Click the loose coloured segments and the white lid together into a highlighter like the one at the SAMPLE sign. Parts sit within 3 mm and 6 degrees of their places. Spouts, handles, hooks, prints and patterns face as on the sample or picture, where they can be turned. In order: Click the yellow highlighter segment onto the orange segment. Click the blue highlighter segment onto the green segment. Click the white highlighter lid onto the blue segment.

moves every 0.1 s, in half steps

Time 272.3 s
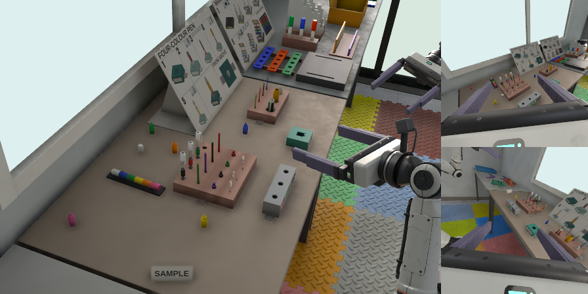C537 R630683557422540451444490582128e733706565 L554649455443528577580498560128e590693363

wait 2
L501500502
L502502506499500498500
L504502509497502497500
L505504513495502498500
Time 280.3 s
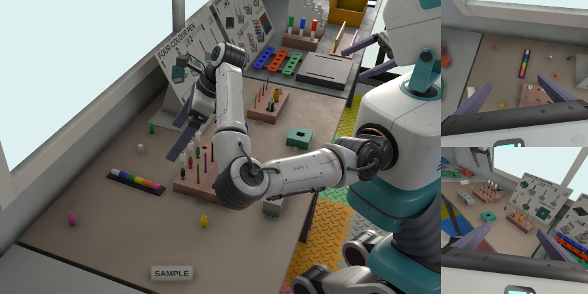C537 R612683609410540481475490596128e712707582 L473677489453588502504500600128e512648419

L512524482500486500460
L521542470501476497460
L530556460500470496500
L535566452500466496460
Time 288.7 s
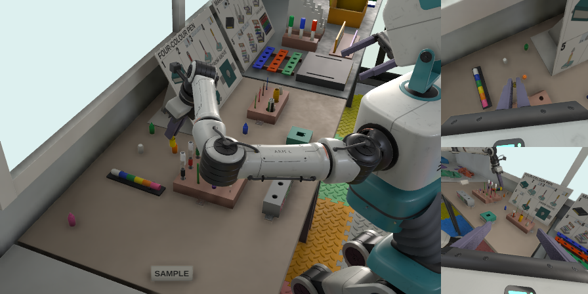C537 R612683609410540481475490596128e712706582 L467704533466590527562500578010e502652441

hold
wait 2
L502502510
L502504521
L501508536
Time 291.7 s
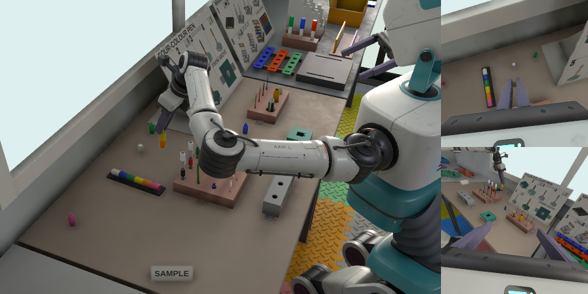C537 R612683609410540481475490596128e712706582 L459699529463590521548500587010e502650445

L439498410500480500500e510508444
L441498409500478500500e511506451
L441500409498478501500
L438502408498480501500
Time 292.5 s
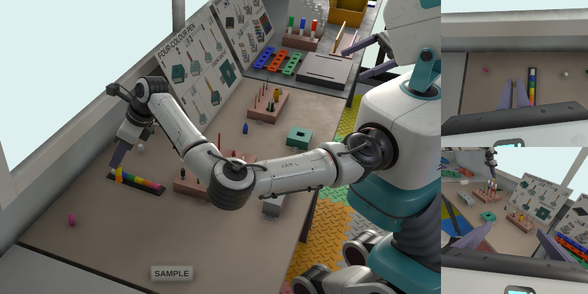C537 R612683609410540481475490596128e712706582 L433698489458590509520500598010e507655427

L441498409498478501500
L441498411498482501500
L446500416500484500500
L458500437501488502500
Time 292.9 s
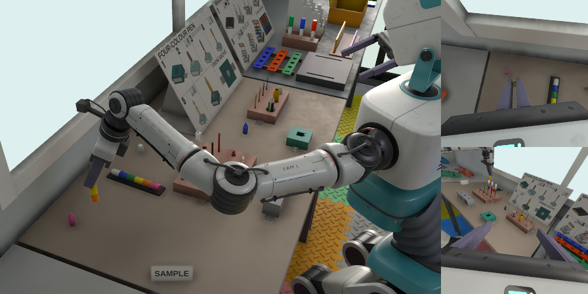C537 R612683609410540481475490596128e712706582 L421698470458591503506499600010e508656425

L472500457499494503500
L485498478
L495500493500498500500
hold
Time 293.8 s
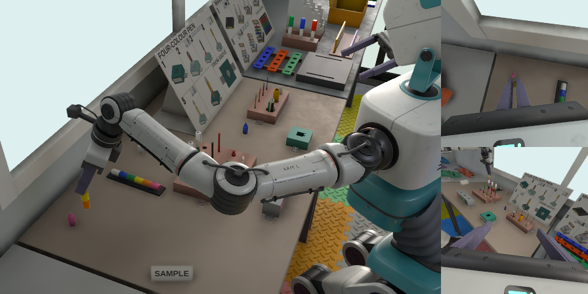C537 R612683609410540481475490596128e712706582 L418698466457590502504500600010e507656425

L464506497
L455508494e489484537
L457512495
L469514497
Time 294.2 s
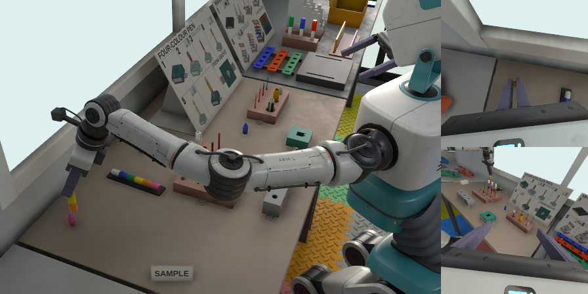C537 R612683609410540481475490596128e712706582 L409700465458591502504500600010e505653433

L484520498
L495518498
L502516499
L502518499
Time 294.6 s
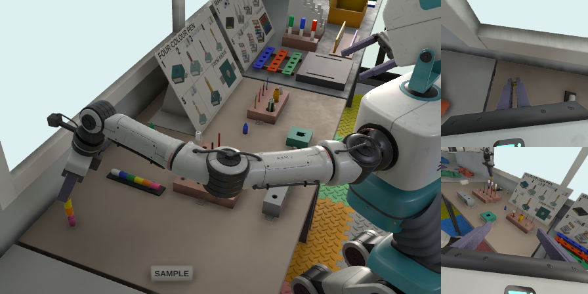C537 R612683609410540481475490596128e712706582 L407704465457590502504500600010e504654434

L500518500
L499518498
L499520498499500498500
L500524496499500496500
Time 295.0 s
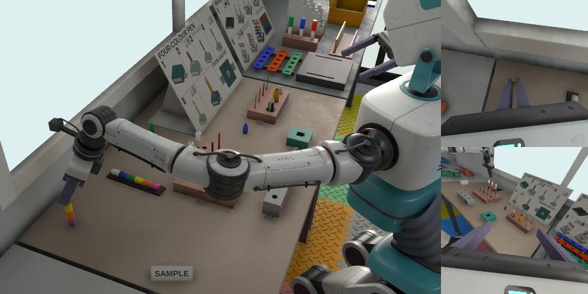C537 R612683609410540481475490596128e712706582 L407707465457590502504500600010e504655433

L500524494
hold
hold
L501510497
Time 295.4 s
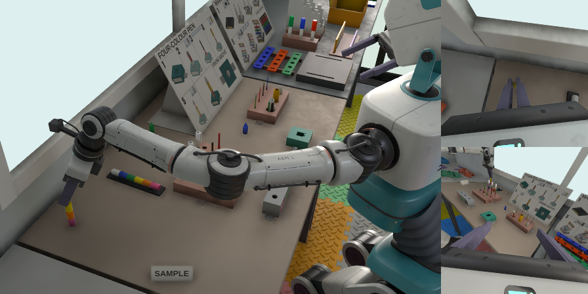C537 R613683609410540481475490596128e712706582 L407707465457590502504500600010e504655434

L500498500499500498500
L501490502500500500500
L501484502
L501482502
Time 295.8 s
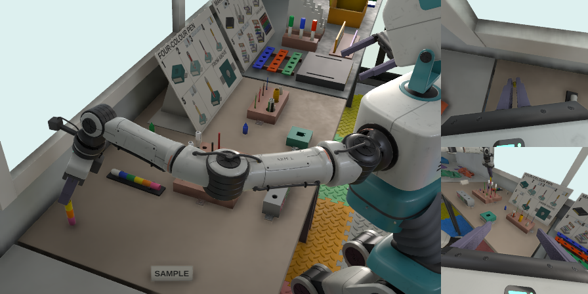C537 R612683609410540481475490596128e712706582 L407705465457590502504500600010e504655434

L500486500
L500490500
hold
hold
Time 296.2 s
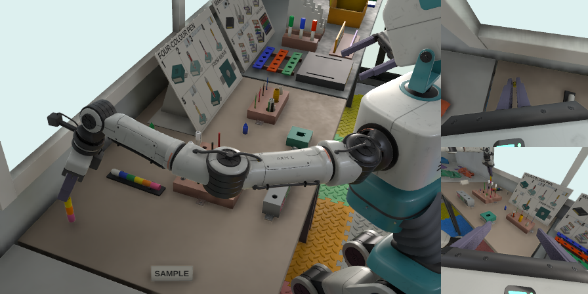C537 R612683609410540481475490596128e712706582 L407703465457590502504500600010e504654434

hold
L500510500
L500518500
L499520498
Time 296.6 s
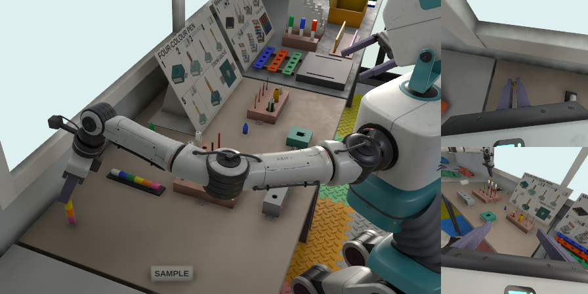C537 R612683609410540481475490596128e712706582 L407705465457590502504500600010e504655434

L500516500500500500530
L500508500
hold
hold
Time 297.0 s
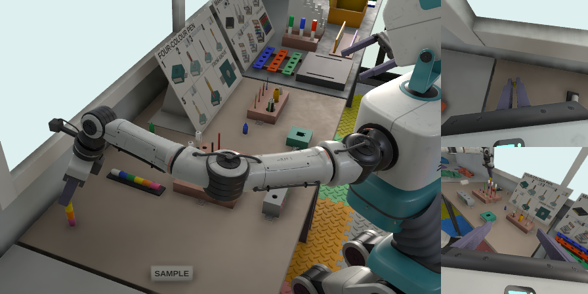C537 R612683609410540481475490596128e712706582 L407707465457590502504500600018e504655433

hold
hold
hold
hold
L501482502500502500500
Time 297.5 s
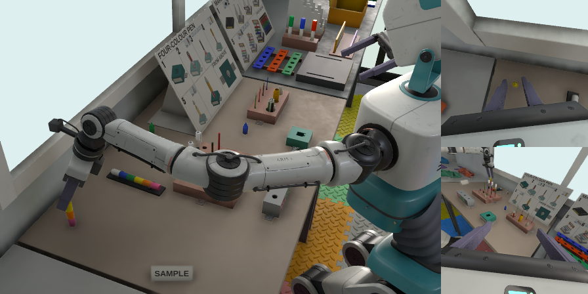C537 R612683609410540481475490596128e712706582 L407707465457590502504500600040e504655433

L505464507500506500500
L524456529501510502500
L547462554501514502500
L563478574501518502500
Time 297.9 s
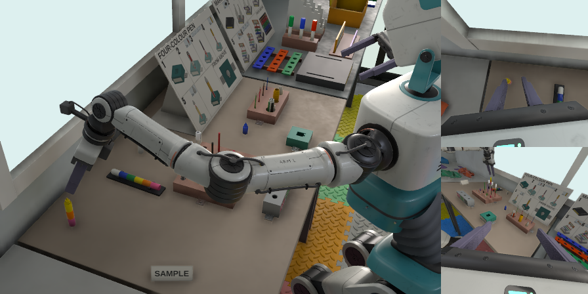C537 R612683609410540481475490596128e712706582 L414698473456590506513500599040e505654431

L569492582501520502500
L572500585503522501500
L574502585502524499500
L574502585502522499500e503494497
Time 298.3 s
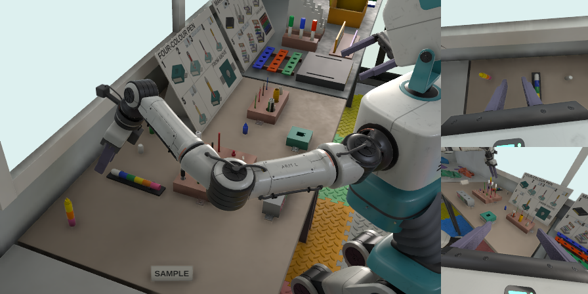C537 R612683609410540481475490596128e712706582 L430698492456589514529499596040e507656427

L574502585503522501500
L574500585503524501500
L575504582502524499500
L575504582502522499500
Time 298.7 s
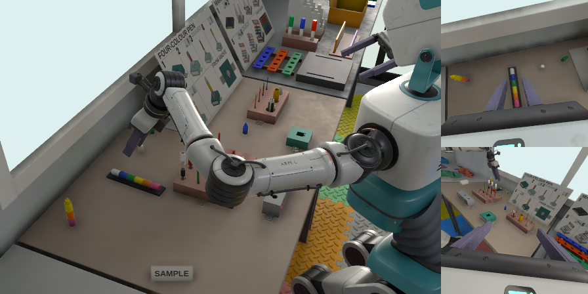C537 R612683609410540481475490596128e712706582 L446698510458588522545499589040e506655429

L579504581503522501500
L580506578501524502500
L581508575501524502500
L585512574503522501500e493488526
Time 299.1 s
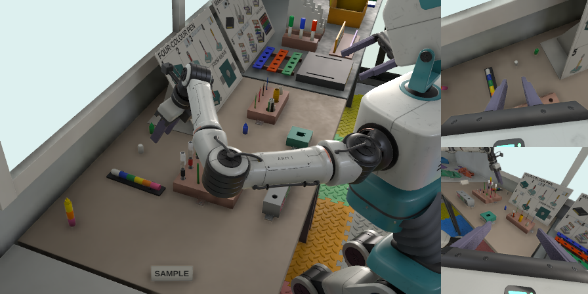C537 R612683609410540481475490596128e712706582 L463700527461587530560499580040e504654434

L586514571503522501500
L587514569503524501500
L588516566502524499500
L588518564503522501500
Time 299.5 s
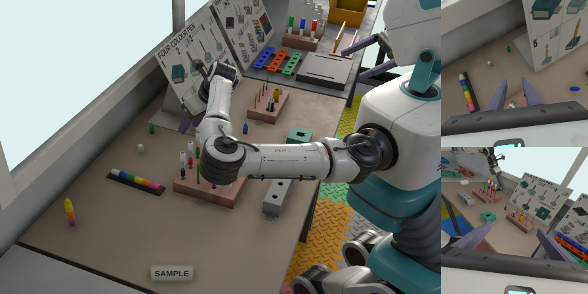C537 R612683609410540481475490596128e712706582 L480703541465587536571499571040e502652441

L590518564501522502500e493490548
L591520563501524502500e495488552
L591520563503524501500e496494555
L593522560503522501500e498496561
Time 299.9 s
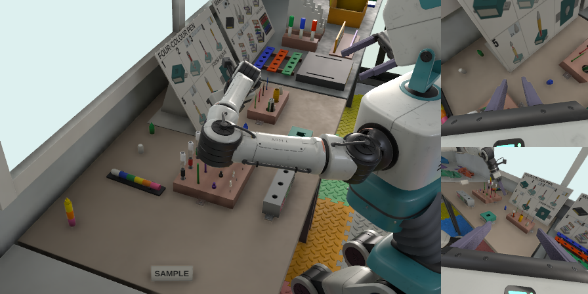C537 R612683609410540481475490596128e712706582 L502707556471585543583500556040e501650453

L593520560503522501500e502492566
L590520559503520501500
L582518556500516500500
L564512543500512500500
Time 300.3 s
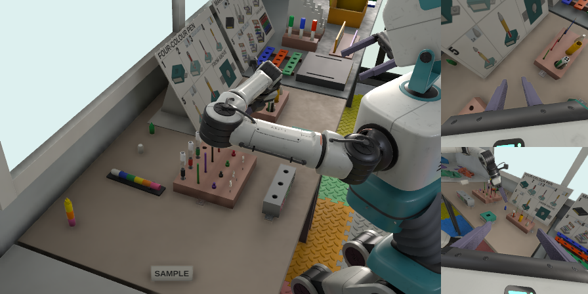C537 R612683609410540481475490596128e712706582 L520711569476585547590500544040e502649468

L544508530502508499500
L523506515
hold
L500500500500500500500
L500500500
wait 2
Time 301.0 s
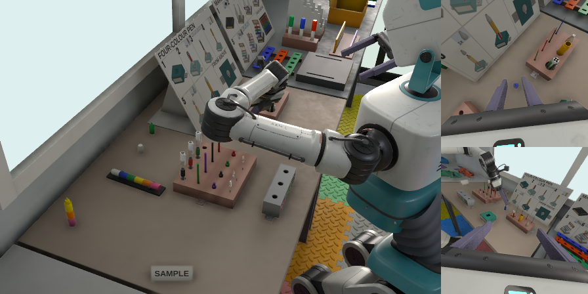C537 R612683609410540481475490596128e712706582 L525712572478585548591500542040e503649474

L501512502
L501526502
L501532502
L500528500
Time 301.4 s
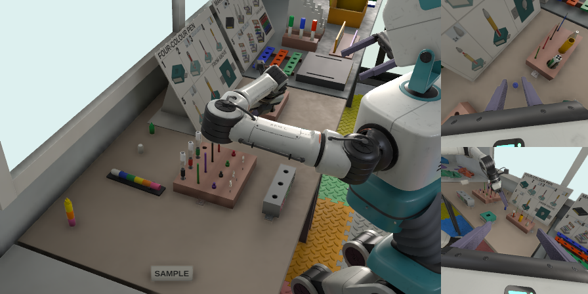C537 R612683609410540481475490596128e712707582 L525717572478585548591500542040e503651475

L500516500
hold
hold
L500500500500500500460
hold
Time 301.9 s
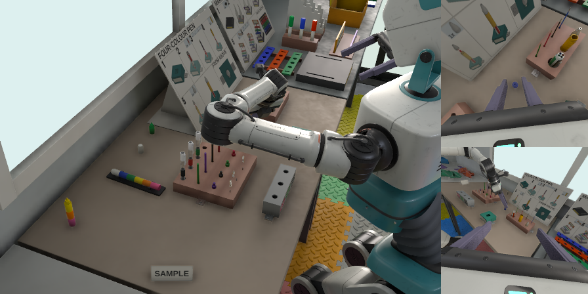C537 R612683609410540481475490596128e712706582 L525719572478585548591500542040e503652475

hold
hold
hold
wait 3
L500482500
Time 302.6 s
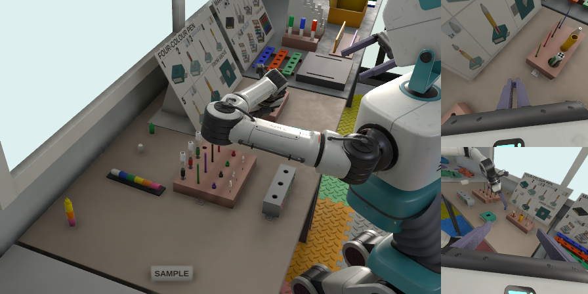C537 R612683609410540481475490596128e712706582 L525719572478585548591500542010e503652475

L497464499
L485440495500498500500e500472485
L468430489500496500500e501466474
L441448480500496500500e495480455
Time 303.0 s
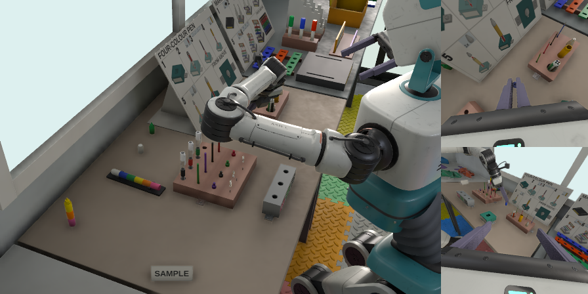C537 R612683609410540481475490596128e712706582 L521707571477585548590500543010e503647472

L415476471
L403492467500498500500
L401496468500496500500
L401500468
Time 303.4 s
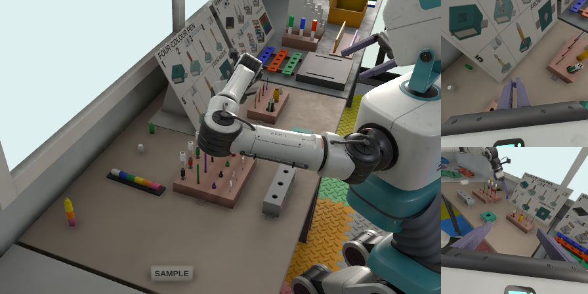C537 R612683609410540481475490596128e712706582 L502704564476585548589500545010e501649459

L401498468501496502500
L399496473501496502500
L399498479500496500500e501502480
L402500491500496500500
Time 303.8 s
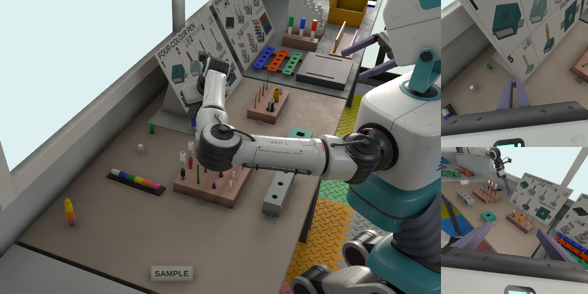C537 R612683609410540481475490596128e712706582 L480704558475585547588499547010e501651452

L409496504501496502500
L438498516
L466500524
L486498518
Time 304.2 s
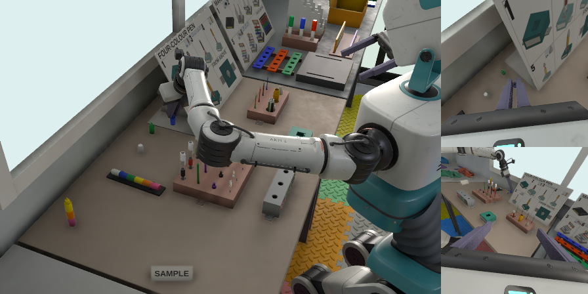C537 R612683609410540481475490596128e712706582 L466703561474585547587500549010e501652456

L497498510
hold
hold
L500500500
hold
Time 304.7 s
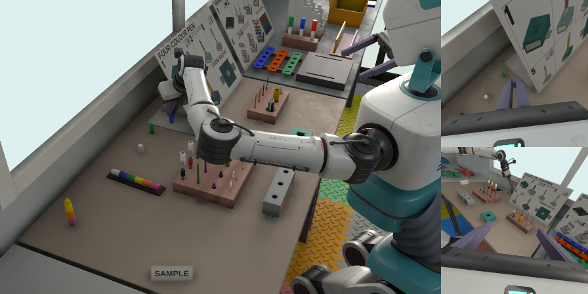C537 R612683609410540481475490596128e712706582 L465703562474584547587500549010e501652457

L498500501
L491502504
L480504508
L465506516
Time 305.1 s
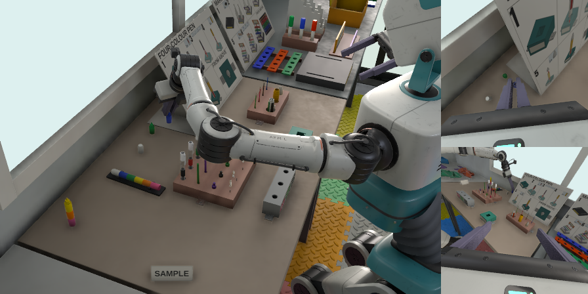C537 R612683609410540481475490596128e712706582 L462704563474585547587500549010e501652459

L454508520
L447508523
L445508524
L456512519
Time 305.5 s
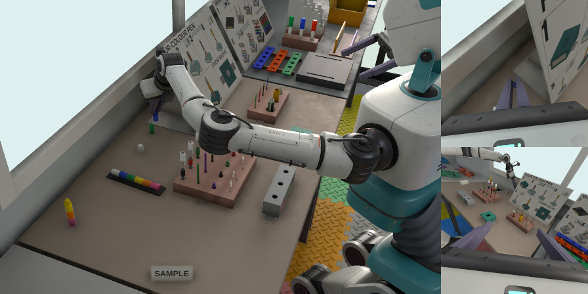C537 R612683609410540481475490596128e712706582 L451706568475585547587499549010e501653468

L471516514501498502500
L485518506
L494518502
L499518498
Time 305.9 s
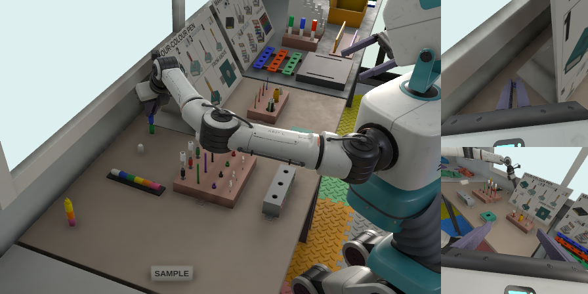C537 R612683609410540481475490596128e712706582 L448710569474584547587500549010e501655471

L499518498
L499518498
L499520498497500499500
L500524496
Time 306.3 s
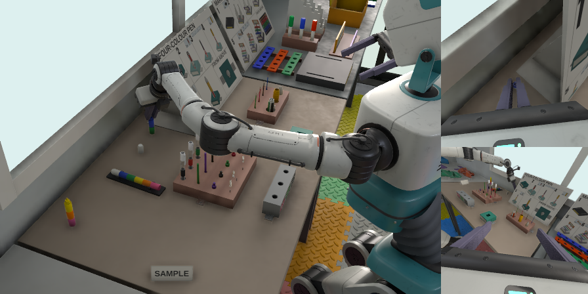C537 R612683609410540481475490596128e712706582 L448712569474585547587500549010e501657471

L500532494495500498500
hold
L497532493
hold
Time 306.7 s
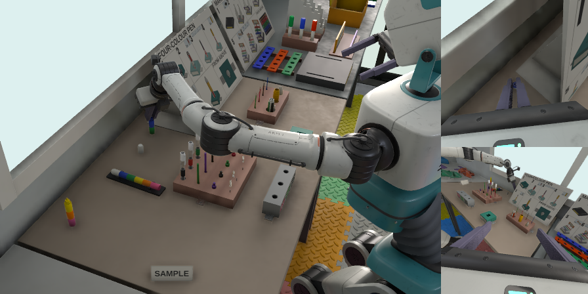C537 R613683609410540481475490596128e712706582 L448713569474584547587500549011e501657471

hold
L499514496496500500500
L499498498498498501500
L498480501500496500500
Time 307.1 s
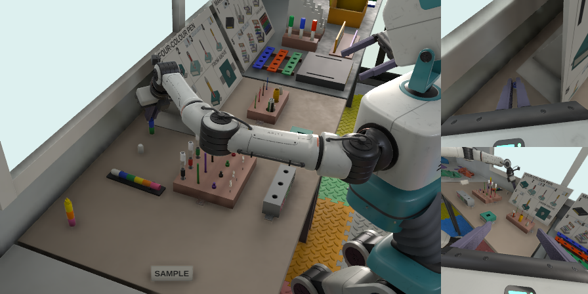C537 R612683609410540481475490596128e712706582 L448713569474585546587500549010e501657471

L497458497500492500500
L493434483500486500500
L485424463500478500500e501460476
L474440433500472500500e498464458
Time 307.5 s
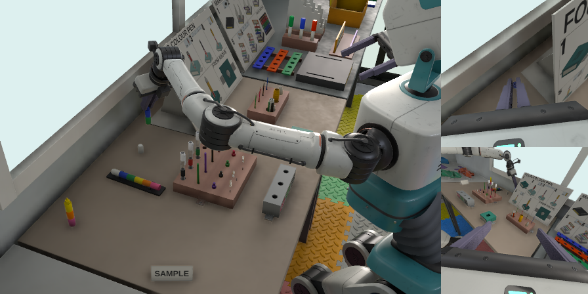C537 R612683609410540481475490596128e712706582 L446699563467584543580500560010e501651469

L467466410500468500500
L462482399499466498500
L462482397499466498500
L462484397500468500500
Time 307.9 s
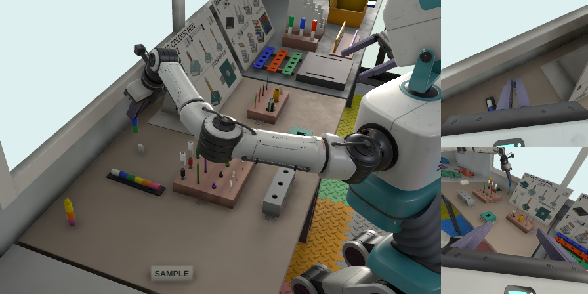C537 R612683609410540481475490596128e712706582 L438694541458584533562500578010e501648455

L461484395500468500500
L461484395497466499500
L462484397497466499500
L463484396500466500500
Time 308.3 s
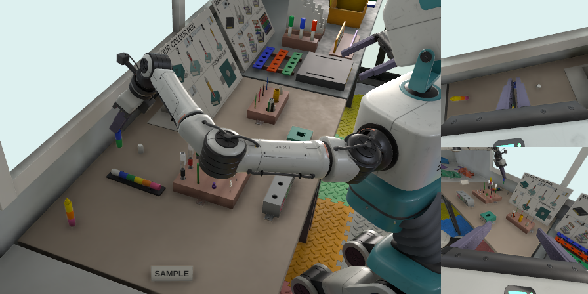C537 R612683609410540481475490596128e712706582 L430690518452585522541500591010e502649443

L463484394500466500500
L463482396498466501500
L464482398498468501500
L464484398500470500500e511498468
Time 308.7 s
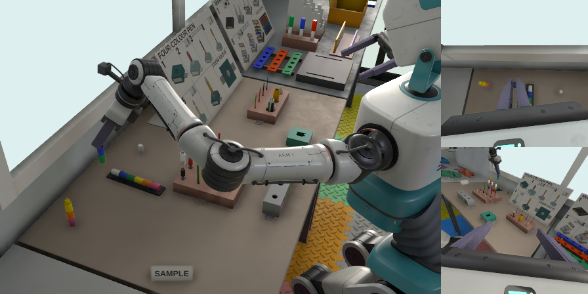C537 R612683609410540481475490596128e712706582 L423687498448585511520500598010e504651435

L466484404500474500500
L473488427498482501500
L484494453498488501500
L492496475
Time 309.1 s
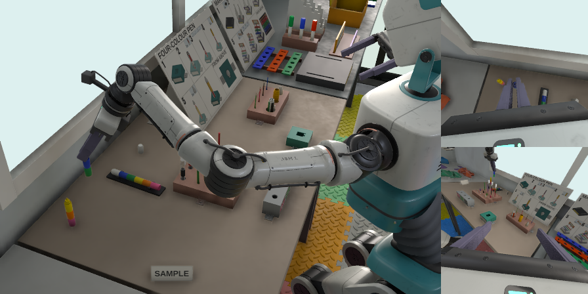C537 R612683609410540481475490596128e712706582 L418684481447585503505500600010e506651431

L496498491
hold
L500500500
hold
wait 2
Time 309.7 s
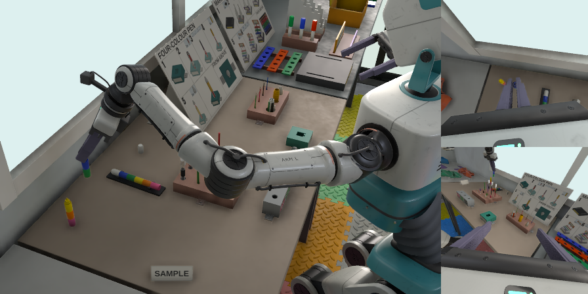C537 R612683609410540481475490596128e712706582 L417684480447585502505500600010e506651430

L494502491
L486504482
L479506468
L472506457
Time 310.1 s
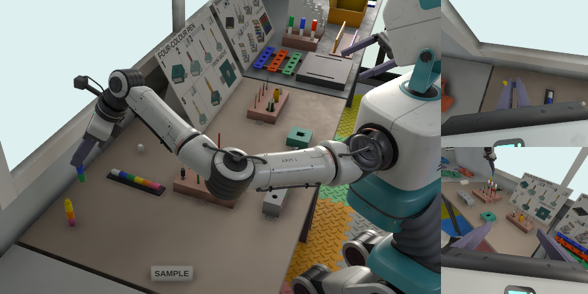C537 R612683609410540481475490596128e712706582 L414685475447585502505500600010e506651430

L468508450
L468510452
L474514461
L483516472
